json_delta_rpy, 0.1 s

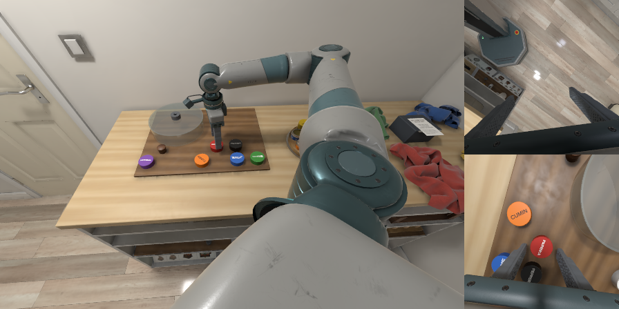R 494 -434 59, 0 0 -100, 82 -58 0, 70. L 379 423 272, 0 0 -100, 0 100 0, 128. Base. Head -51 49. Camera 103 -61 575, 42 -51 -75, -77 -64 0

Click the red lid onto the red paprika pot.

{"right": {"position": {"x": 0.4, "y": 0.3, "z": -8.1}}}
